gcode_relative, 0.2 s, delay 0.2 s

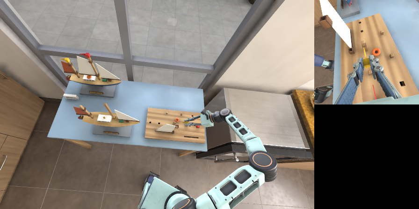R 527 100 83, -26 63 -73, 92 38 -1, 18. Base. Camera 102 232 1076, 41 12 -91, 45 -89 8

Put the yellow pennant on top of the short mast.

G91 G1 X-13.6 Y35.7 Z27.1 A-0.3 B-0.2 C0.0 S0.4
